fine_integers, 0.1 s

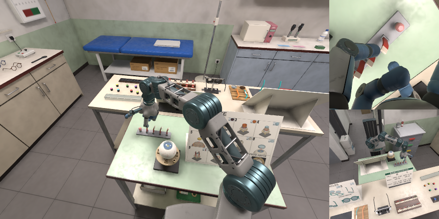R 538 364 110, 0 11 -99, 100 1 0, 26, tips 0 -22 157, 126 0 136, 0 23 158, 24 0 98. Base. Camera 21 177 733, 71 12 -69, 17 -99 0
53817,36392,11026,-21533,-21808,-1189,2623,0,-2225,15739,12624,0,13564,0,2298,15778,2377,0,9781,0,0,0

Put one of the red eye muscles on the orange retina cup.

53769,36660,9067,-21738,-21614,-1192,2544,0,-2233,15737,12587,0,13605,0,2193,15757,2357,0,9866,0,3,-1
